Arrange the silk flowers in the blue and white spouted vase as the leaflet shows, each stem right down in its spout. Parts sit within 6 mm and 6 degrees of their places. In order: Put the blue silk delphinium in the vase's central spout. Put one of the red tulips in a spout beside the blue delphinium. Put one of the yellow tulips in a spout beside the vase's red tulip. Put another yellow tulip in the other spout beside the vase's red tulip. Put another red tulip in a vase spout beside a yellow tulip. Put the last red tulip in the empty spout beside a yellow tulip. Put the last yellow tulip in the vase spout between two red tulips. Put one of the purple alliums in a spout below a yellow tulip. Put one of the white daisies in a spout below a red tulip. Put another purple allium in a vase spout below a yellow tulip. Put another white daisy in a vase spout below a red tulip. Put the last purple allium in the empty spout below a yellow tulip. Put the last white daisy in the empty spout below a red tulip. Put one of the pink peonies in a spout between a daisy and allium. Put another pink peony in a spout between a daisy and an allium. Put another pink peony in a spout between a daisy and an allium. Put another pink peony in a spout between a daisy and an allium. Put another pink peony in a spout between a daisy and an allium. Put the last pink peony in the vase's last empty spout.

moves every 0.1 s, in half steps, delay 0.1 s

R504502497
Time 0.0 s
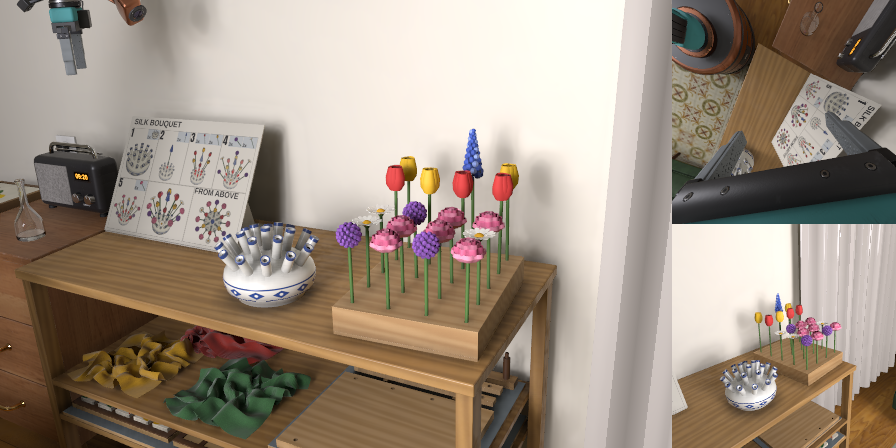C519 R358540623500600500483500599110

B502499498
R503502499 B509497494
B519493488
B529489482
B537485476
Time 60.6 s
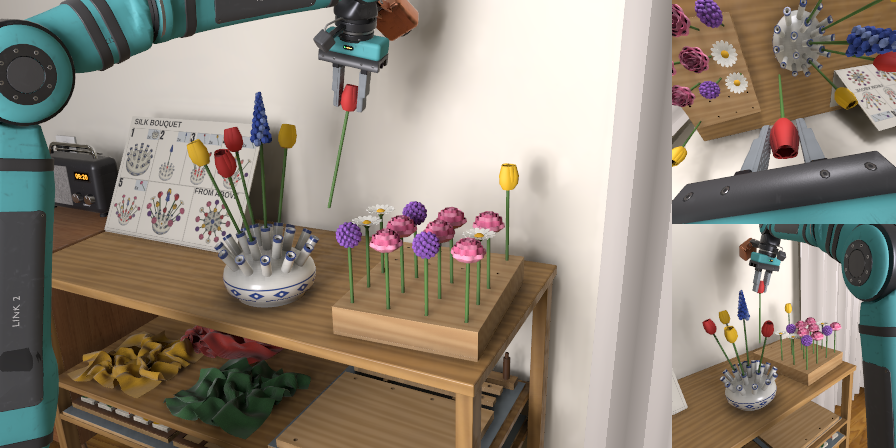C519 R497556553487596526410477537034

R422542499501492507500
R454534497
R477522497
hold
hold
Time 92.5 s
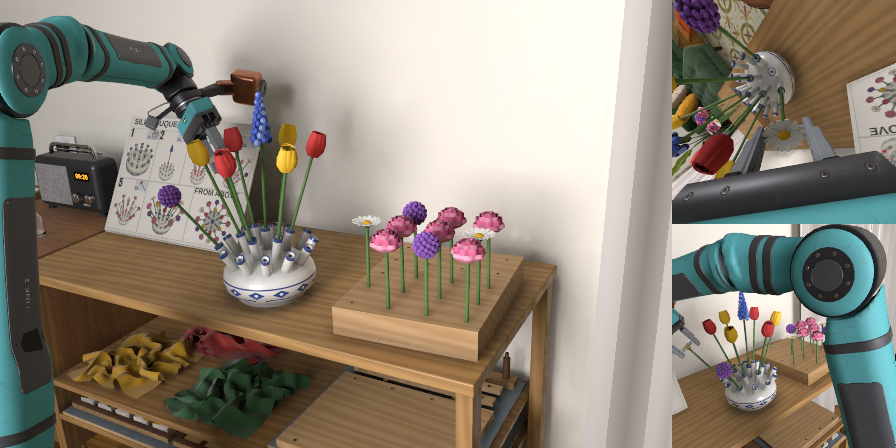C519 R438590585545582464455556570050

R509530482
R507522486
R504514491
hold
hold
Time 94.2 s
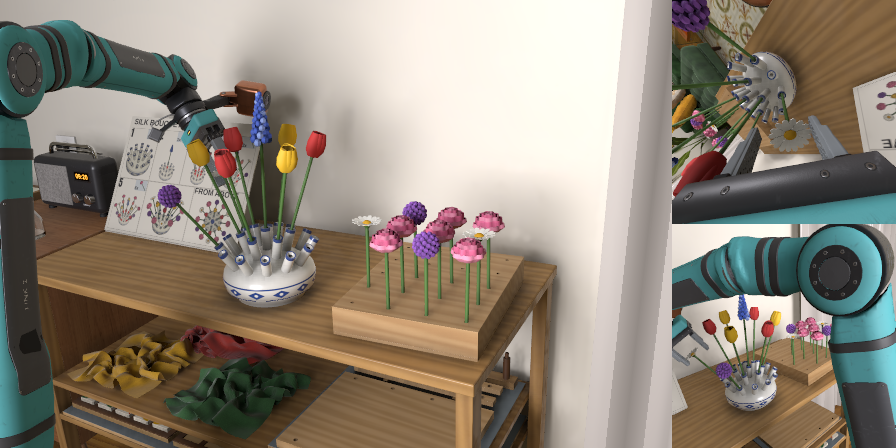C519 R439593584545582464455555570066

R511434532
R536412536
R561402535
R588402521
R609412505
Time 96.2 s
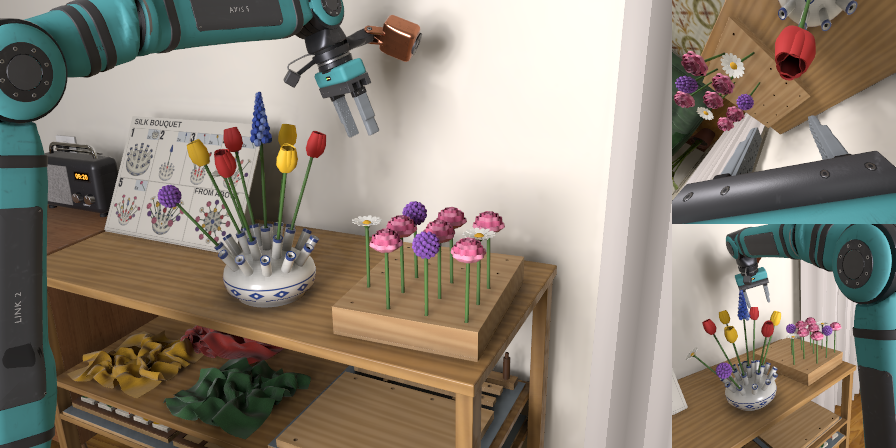C519 R513572550531595499455516588066

R579562399523504507500
R572572409520504505500
R562580421516504504500
R542574443
R525562463508502502500
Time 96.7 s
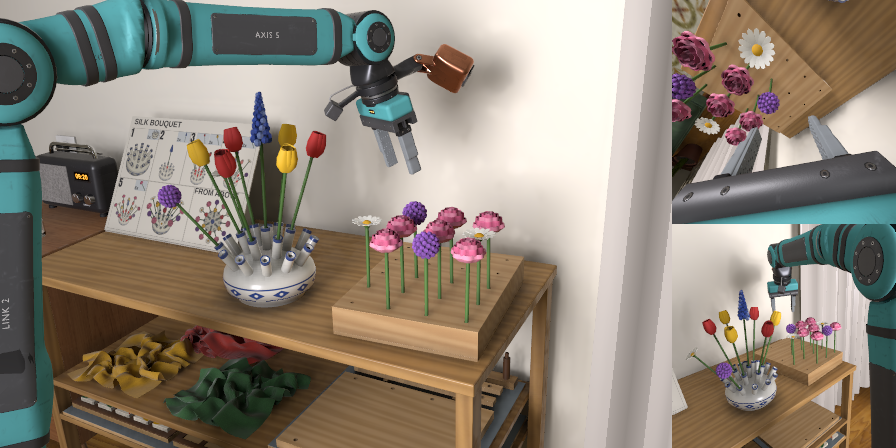C519 R527586533527596511457502590066

R509540482
hold
hold
hold
hold
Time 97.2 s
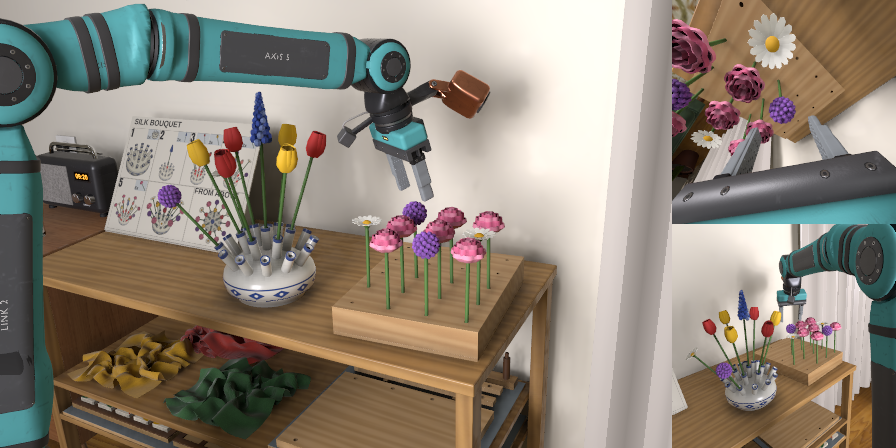C519 R529591531526596513457500590066

R498516499500500500490
R498536499
R497556501
R497566501
R496558500
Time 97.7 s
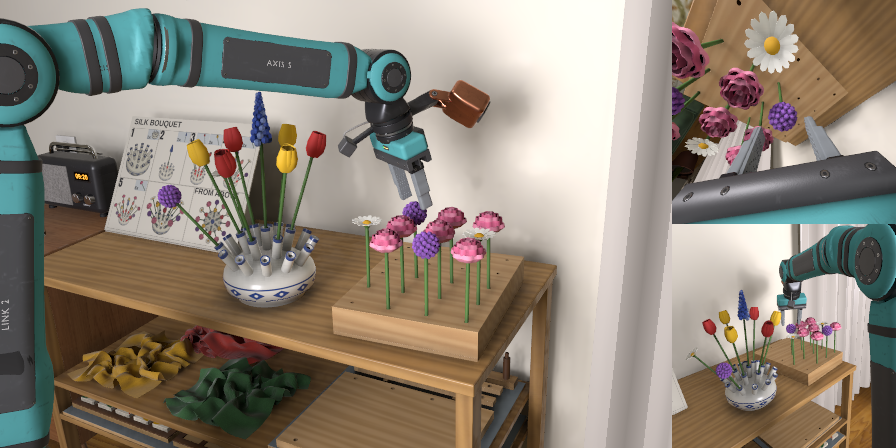C519 R529597531526596513457500590056

R498544499
R496526498
hold
hold
hold
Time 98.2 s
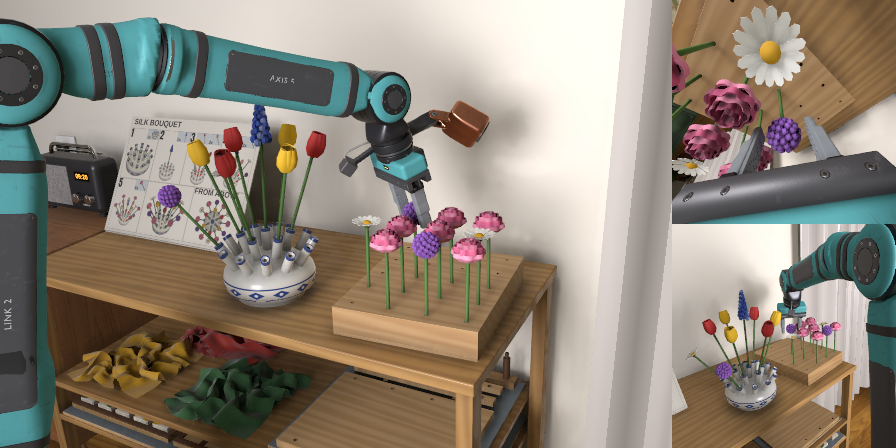C519 R529603531526596513457500590056

hold
R498500499500500500460
R498500499500500500460
R498500499500500500460
R498500499500500500490
R498490499501500498490
R498472499501500498490
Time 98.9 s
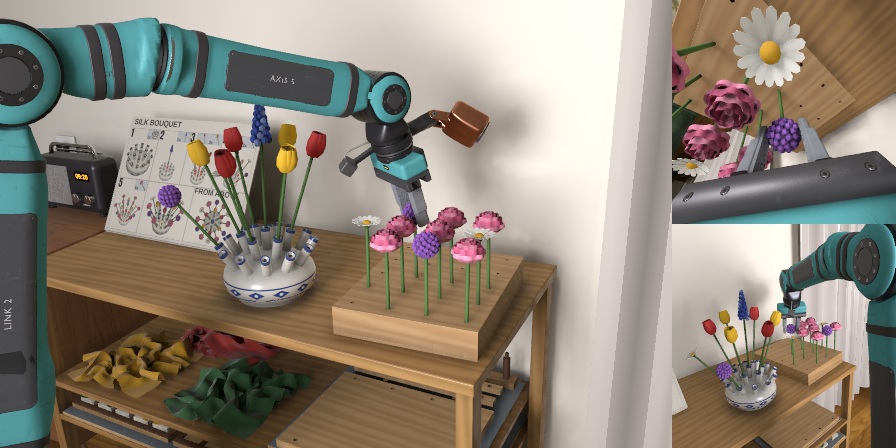C519 R529603531526596513457500590040

R498442499
R498408499
R489386499504498502500
R475378501509496504500
R451382500518492509500
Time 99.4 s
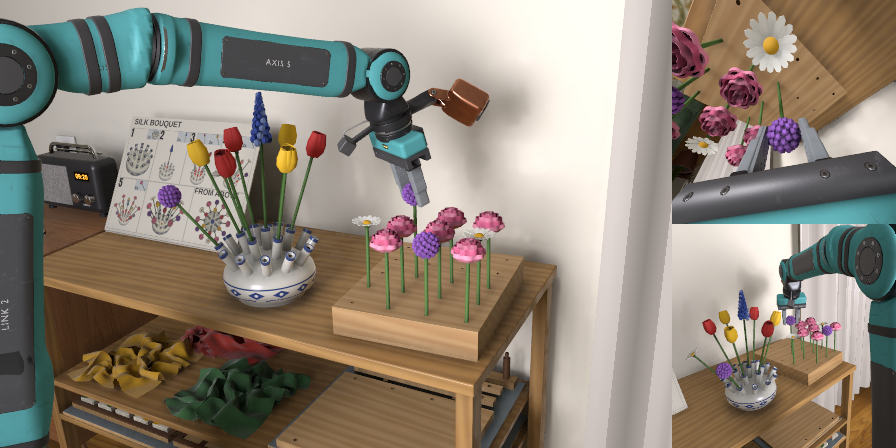C519 R528587531526596514457498590040

R425392498527488513500
R402408489534484517500
R392432475538482519500
R389456458539482520500
R393480440539482521500
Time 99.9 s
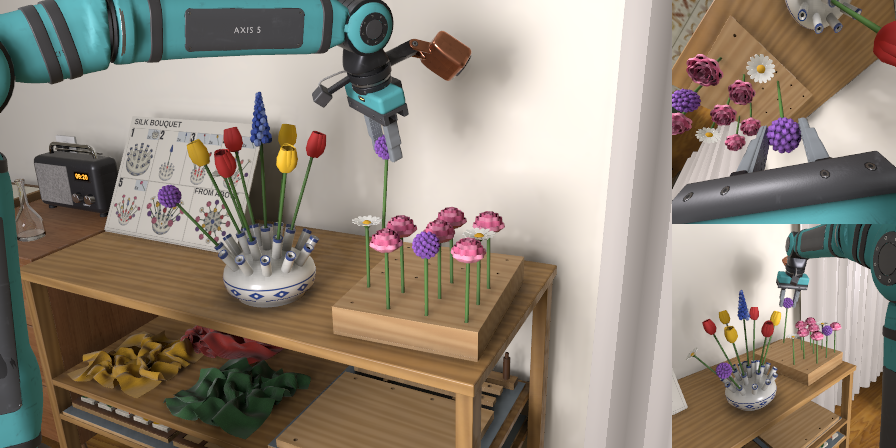C519 R513570530515593533450478584040

R398502427539482521500
R403524416539482521500
R408546421536484518500
R417562434530486515500
R430564456523488512500
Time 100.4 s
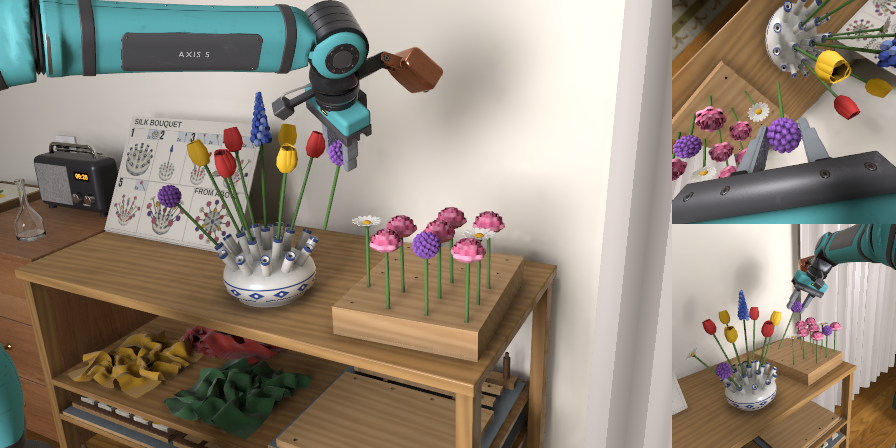C519 R494572516499582557446451568040

R450556480513492509500
R470540494508496506500
hold
R493512501
hold
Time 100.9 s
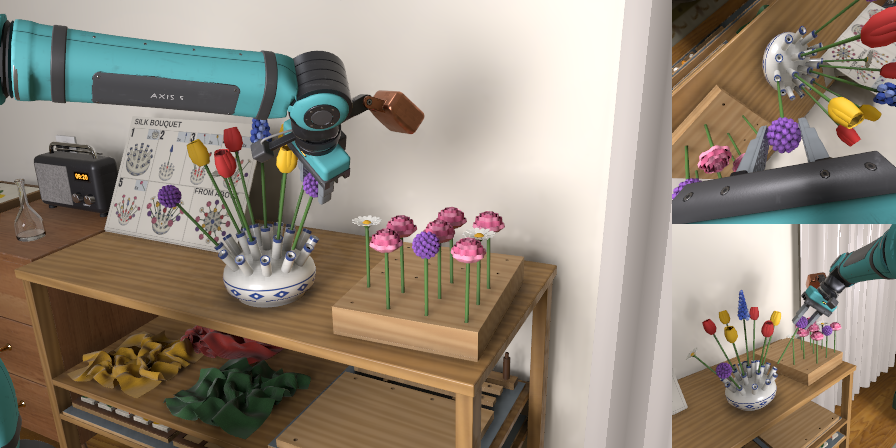C519 R486581513492576564446443561040

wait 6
R497502501
hold
hold
R496508504
R492514507
R489524513
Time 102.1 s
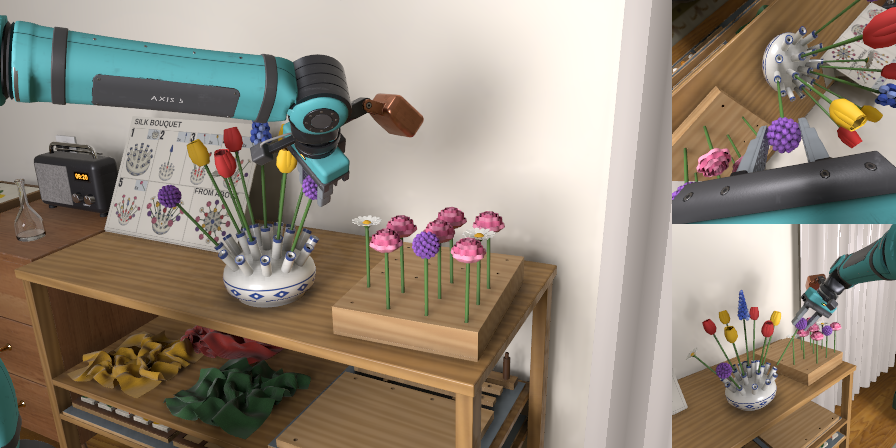C519 R485583514492576564446443562040

R485532517
R484536519
R484538519
R484538519
R484536519
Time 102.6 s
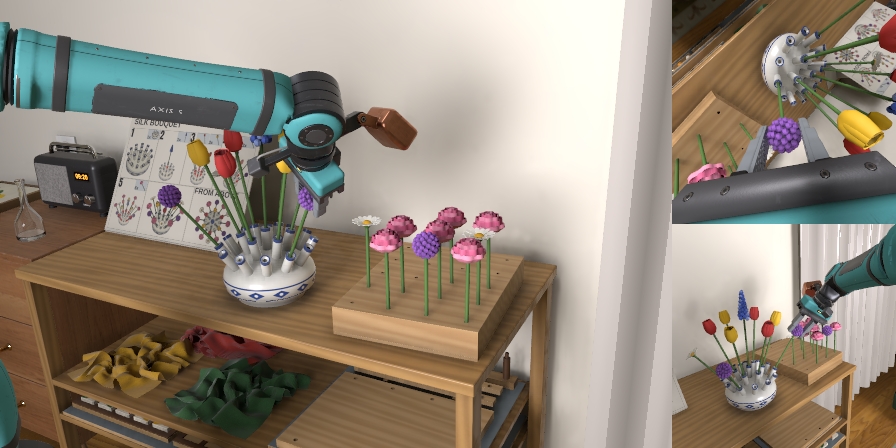C519 R483589517492576564446443561040

R488530516
R489522513
hold
R496508504
R496506503
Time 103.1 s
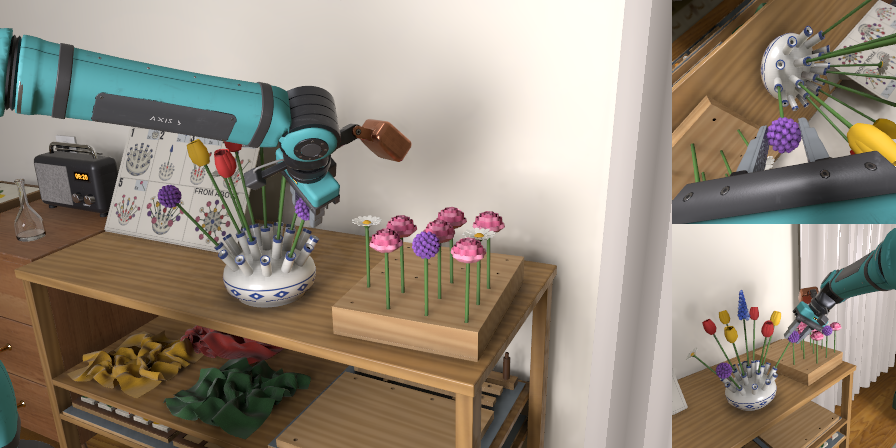C519 R482593519492576564446443562040

hold
hold
R497500501
hold
hold
hold
R498502499
R498500499500500500500
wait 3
R498502499500500500526
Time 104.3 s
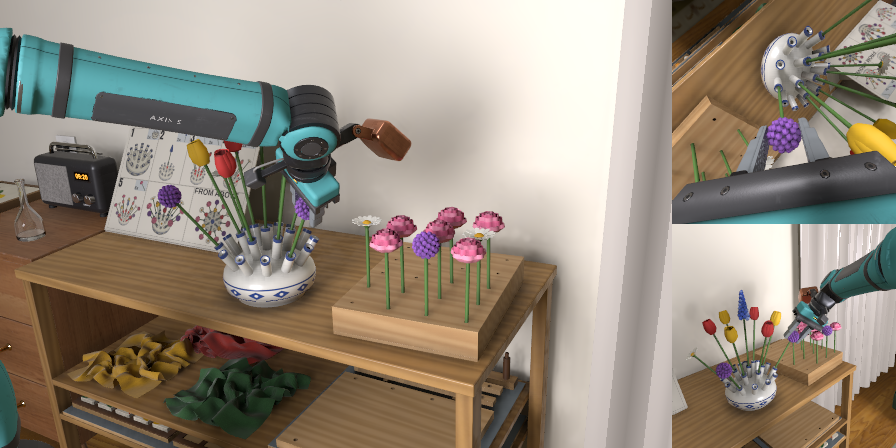C519 R482592519492577564446443562040

hold
hold
hold
R498498499
R502488492
R510474485500502500500
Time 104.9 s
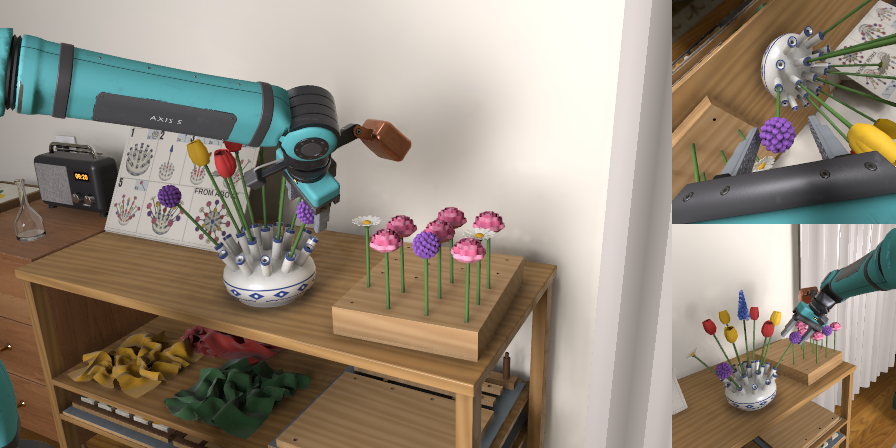C519 R482592519492577564446443562066

R526456475494508499500
R546446471487516500500
R559448476479522501500
R565460486474524503500
R565476499472526502500
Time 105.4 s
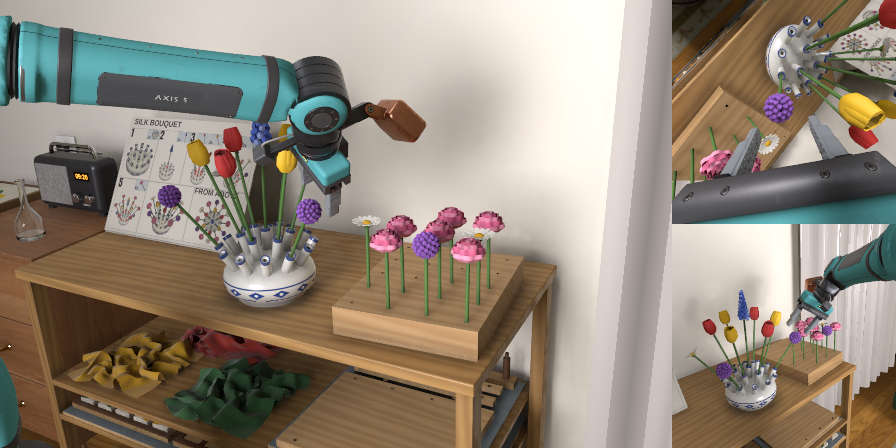C519 R491583514498583556454450573066

R564490510472526502500
R563508518472528502500
R560522523472528502500
R556540528472528502500
R549554531472528502500
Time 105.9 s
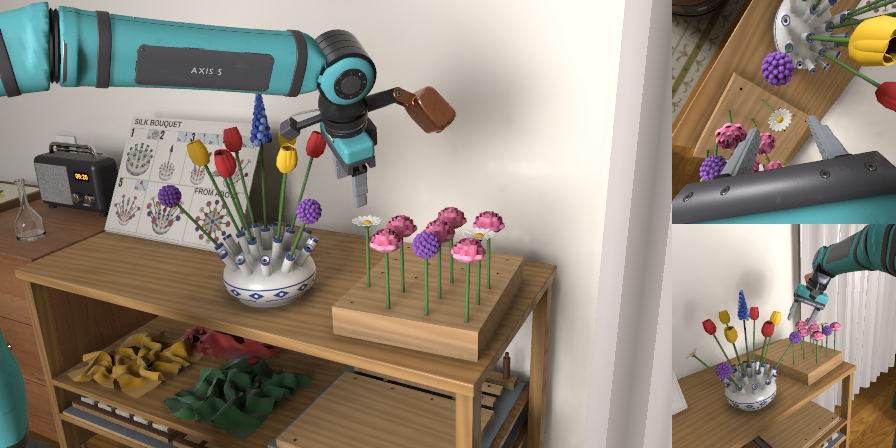C519 R503584517504591541469463587066

R535558529478522500500
R520552523484516501500
R507534513
hold
hold
